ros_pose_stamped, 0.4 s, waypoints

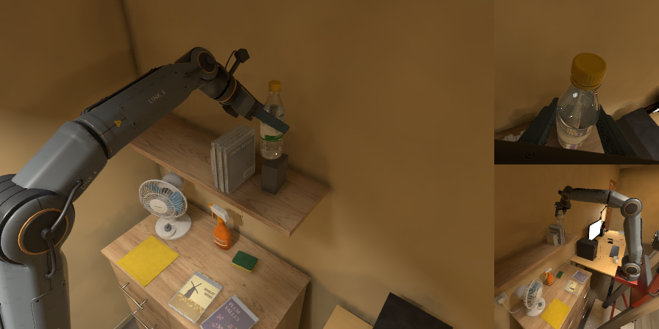R 710 -32 726, 66 -38 -65, -49 -87 0, 61. Camera 67 -434 1164, 62 49 -61, 62 -79 -1
pose: {position: {x: 0.7105, y: -0.0317, z: 0.7255}, orientation: {x: 0.878, y: -0.230, z: 0.406, w: 0.109}}
gripper: {position: 0.0610}

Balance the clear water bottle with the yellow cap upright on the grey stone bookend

pose: {position: {x: 0.7292, y: -0.0299, z: 0.7135}, orientation: {x: 0.877, y: -0.228, z: 0.409, w: 0.108}}
gripper: {position: 0.0512}
